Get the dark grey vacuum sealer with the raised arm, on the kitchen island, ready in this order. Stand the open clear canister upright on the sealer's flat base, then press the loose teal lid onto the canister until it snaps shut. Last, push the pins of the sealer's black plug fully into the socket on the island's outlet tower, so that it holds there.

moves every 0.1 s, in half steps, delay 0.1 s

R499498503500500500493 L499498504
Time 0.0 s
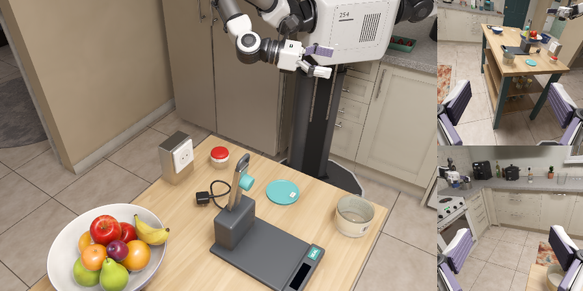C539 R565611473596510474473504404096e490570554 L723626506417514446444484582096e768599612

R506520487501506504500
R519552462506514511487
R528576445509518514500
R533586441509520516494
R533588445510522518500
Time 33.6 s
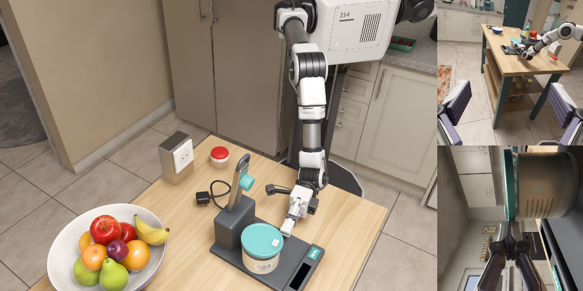C539 R531691403453497412499600497000e556629498 L723626506417514446444484582096e768600613

R496498499
hold
hold
R502476506
R504456507502500499500
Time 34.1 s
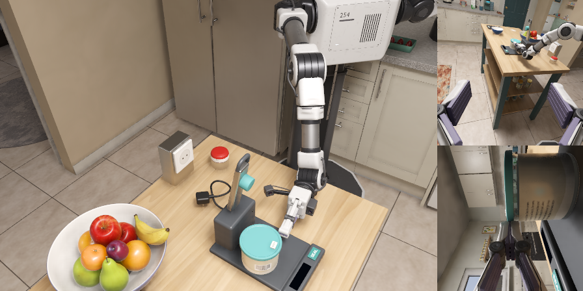C539 R531690403453497412499600498000e555627498 L724626506417514446444484582096e768600613

R491456499512506492500
R469472489524514484500
R454484481532520477500
R448492481538522473500
R447494479539522473500
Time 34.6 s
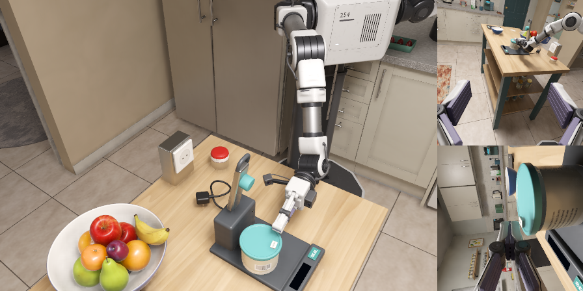C539 R524683400444523420514597518000e553615499 L724626506417514446444484582096e768600613

R452498482538520473500
R469508487527514479500
R479520494517508486500
R488524502
R493522504
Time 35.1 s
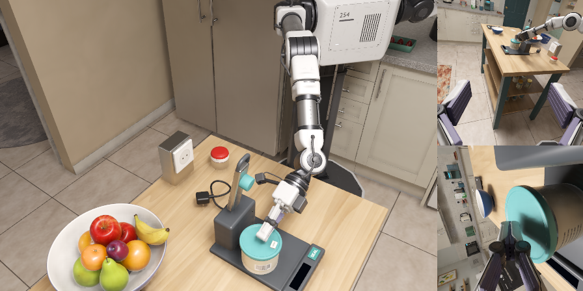C539 R516686396441547434531588535000e550618498 L724626506417514446444484582096e768600613

R497518505
R497524505502500499500
R497526505
hold
hold
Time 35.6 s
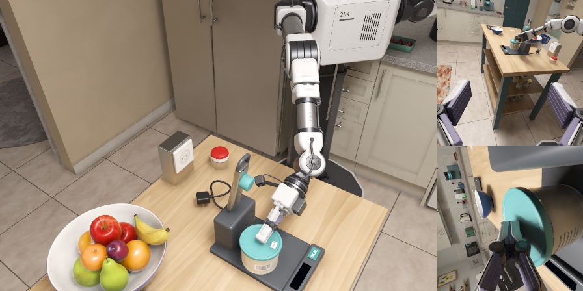C539 R516687396441546434531589534000e550620498 L724626507417513446444484582096e768599612

R495508504
R492496502
R486494494
R479496486
R482502491
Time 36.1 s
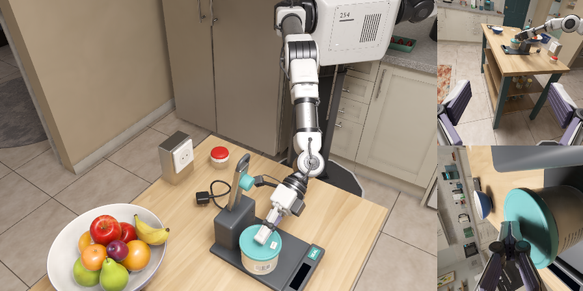C539 R514687394441547435531588535000e549621498 L724626506417514446444484582096e768600612

R494506502
R507508515
R516508522
R519508527
R519506527
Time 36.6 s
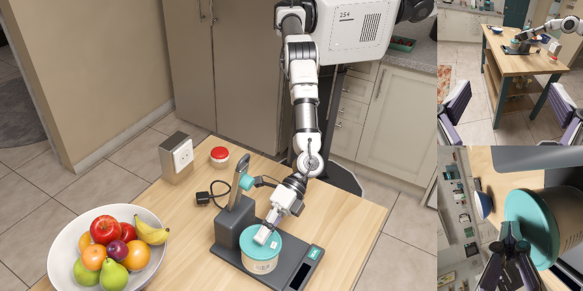C539 R516687396441546434531589534000e550619498 L724626506417514446444484582096e768600612

R519506527
R517506526
R510506518
hold
hold
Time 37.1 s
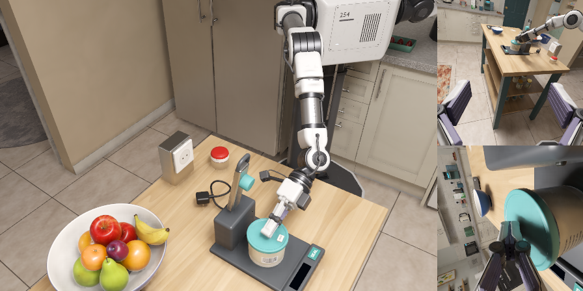C539 R520687400441546434531589535000e551614499 L724626506417514446444484582096e768600612

hold
R498478513503500497500
R497450524511500494510
R492438555524498490508
R491450589539494483510
R488458605543492478500
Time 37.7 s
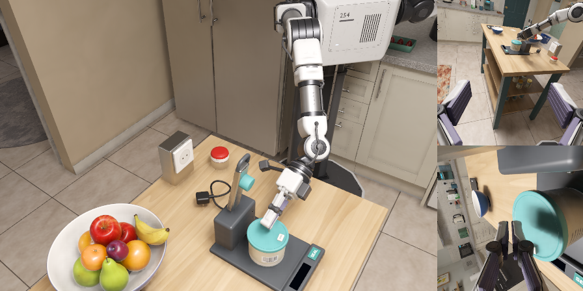C539 R519678407444557439535582545006e547595504 L724626506417514446445484582096e768600613

R484464602543490478506
R476474590540492481500
R466480576536492482504
R454488559532494483500
R445494545531494484503
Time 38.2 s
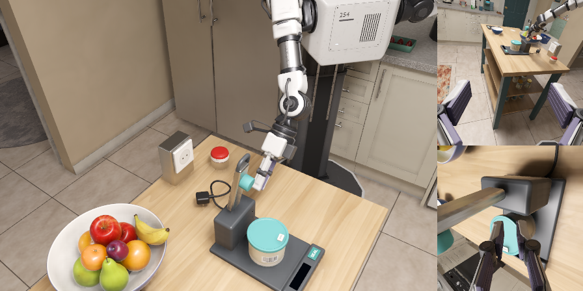C539 R514671429461582459542556572018e531577515 L724626506417514446445484582096e768600612

R436502537531492484500
R430508531528492483504
R424514525524490482500
R421518521523488480504
R421522521520486479500
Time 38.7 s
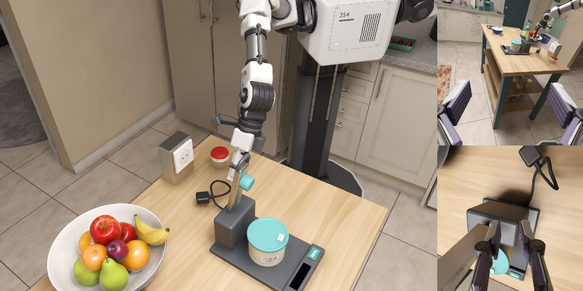C539 R497673437477595478542530585028e515584518 L724626506417514446444484582096e768600612

R421524521516484478504
R421526523512480477500
R426528524509476476506
R435532527504470473500
R448540529502466474508
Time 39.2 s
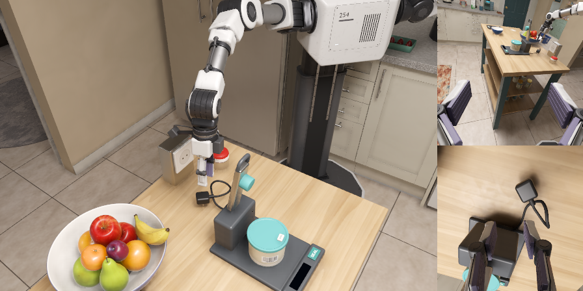C539 R477679442502599488530511595039e503601518 L723626506417514446444484582096e768600613

R478550530500462475500
R505558528501462477500
R512538519500476485500
hold
R504498505
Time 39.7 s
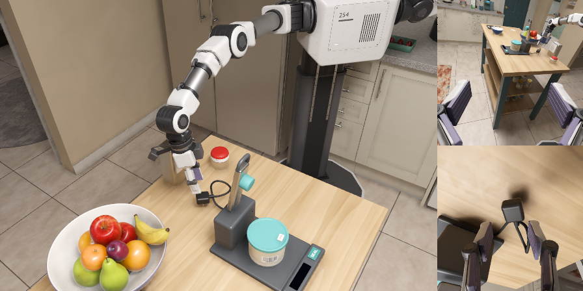C539 R474691447523597492506507600048e500613517 L723626506417514446444484582096e768600612

hold
R501498504
hold
hold
R503498503
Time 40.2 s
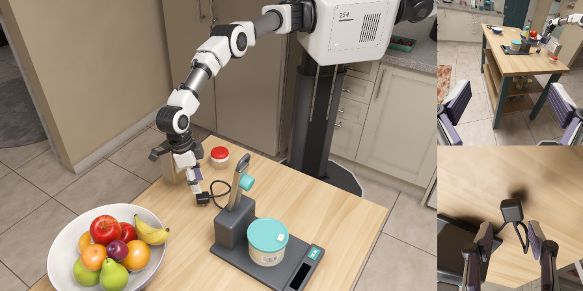C539 R474691447523597492506507600048e500613517 L723626506417514446444484582096e768600612

hold
hold
hold
R504518505497488499497
R508536504496476499496
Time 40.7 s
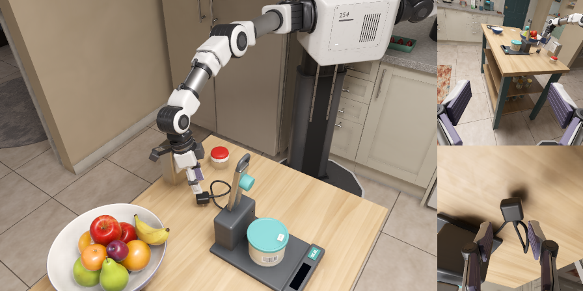C539 R475692448523597492503507600046e500614517 L723626506417514446444484582096e768600612

R508542504497478499500
R507534502497486499500
R507528502
R507522502
R506514504
